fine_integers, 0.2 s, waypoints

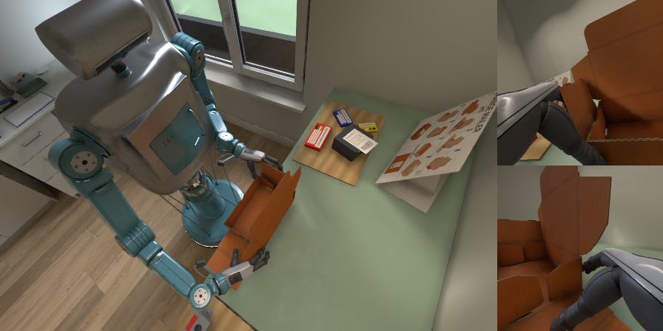R 470 -187 789, -14 76 -64, 87 41 29, 96, tips 19 -13 123, 21 97 126, 4 107 126. L 407 91 856, 62 -26 -74, -78 -34 -53, 96, tips 14 13 123, 21 -106 124, 4 -106 125. Base. Camera 655 -280 1638, -36 41 -84, 87 47 -15
46954,-18726,78893,-11727,-21397,-8861,9600,1914,-1270,12304,2109,9680,12642,387,10697,12574,40721,9056,85579,-22013,16865,-10324,9600,1378,1311,12251,2113,-10606,12377,412,-10614,12530,0,0,0

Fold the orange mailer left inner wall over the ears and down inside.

46919,-18644,77991,-11540,-21701,-9150,8458,-883,-275,12052,2131,9533,12657,362,10678,12526,40891,8005,85979,-20233,17978,-9750,9600,1516,1168,12282,2110,-10602,12378,386,-10569,12494,6,1,0
